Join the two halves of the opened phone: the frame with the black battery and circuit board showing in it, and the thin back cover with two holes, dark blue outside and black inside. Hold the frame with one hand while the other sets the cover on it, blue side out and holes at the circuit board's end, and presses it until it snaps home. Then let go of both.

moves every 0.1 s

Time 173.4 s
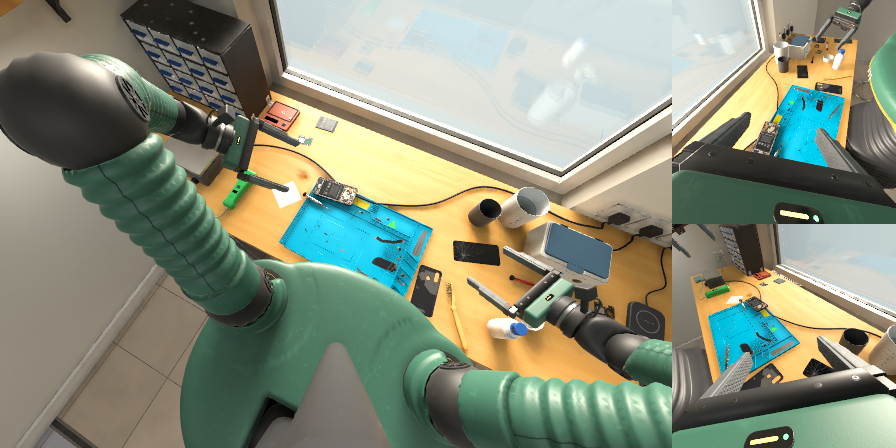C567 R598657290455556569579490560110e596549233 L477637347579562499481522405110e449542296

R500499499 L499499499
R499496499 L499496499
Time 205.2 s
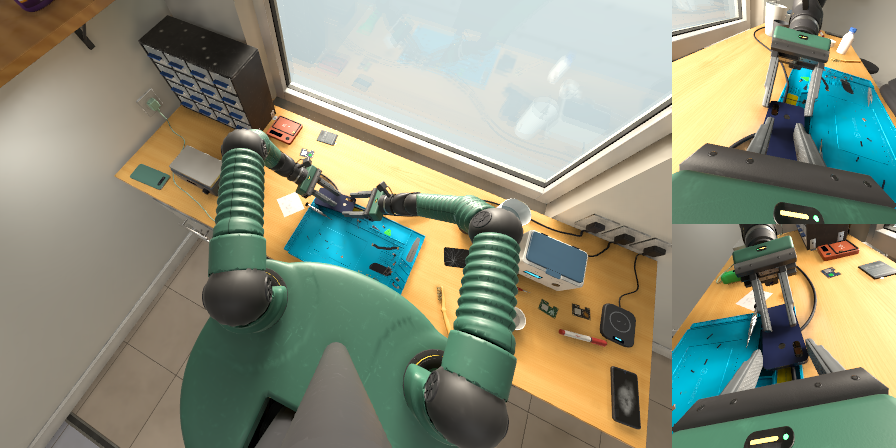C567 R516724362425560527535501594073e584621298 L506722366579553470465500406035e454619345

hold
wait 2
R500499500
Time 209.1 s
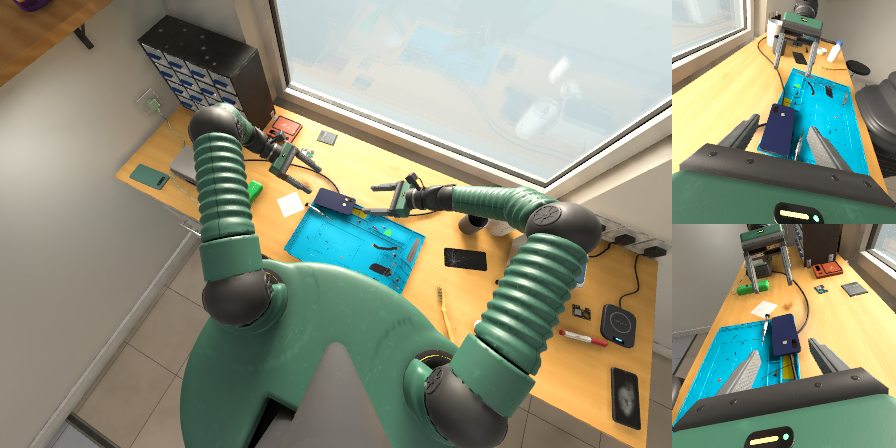C567 R532700355424560527535502594082e596597289 L487698371578555470465498406082e446601342

hold
hold
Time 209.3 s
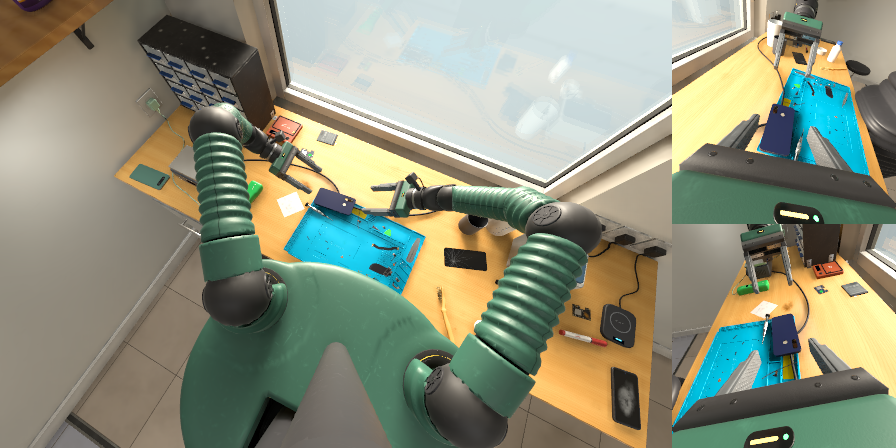C567 R532700355424560527535501594082e596597289 L487698371578555470465498406082e446601342

hold
hold
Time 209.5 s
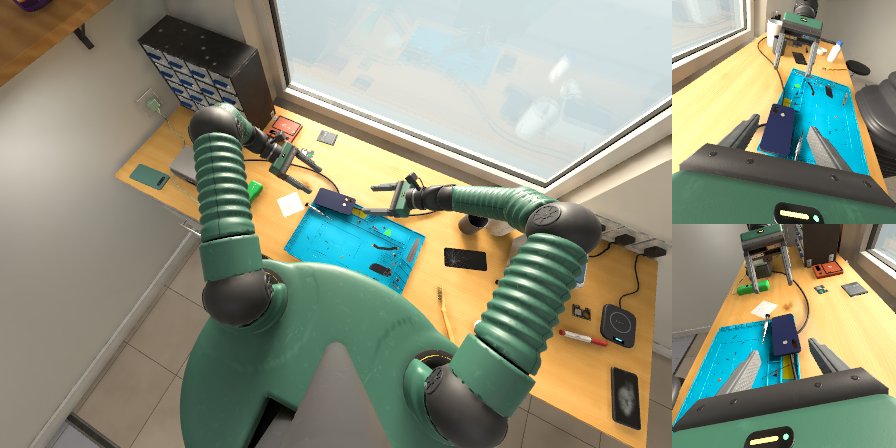C567 R532700355424560527535501594082e596597289 L487698371578555470465498406082e446601342

hold
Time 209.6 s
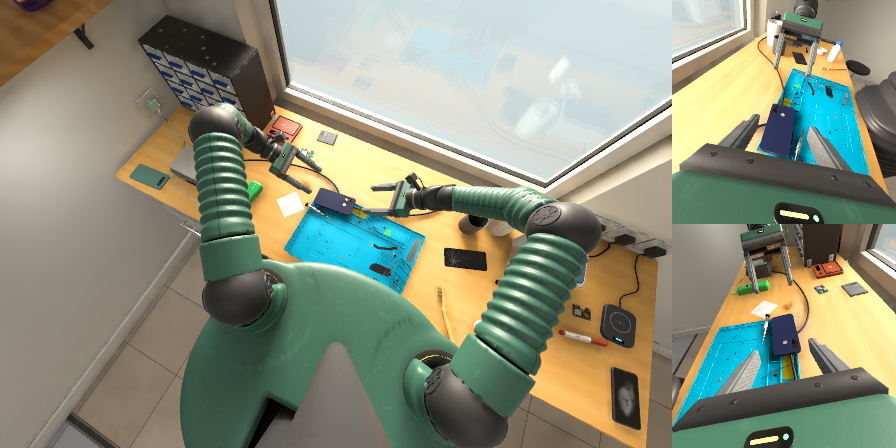C567 R532700355424560527535501594082e596597289 L487698371578555470465498406082e446601342

hold
L500498499
done
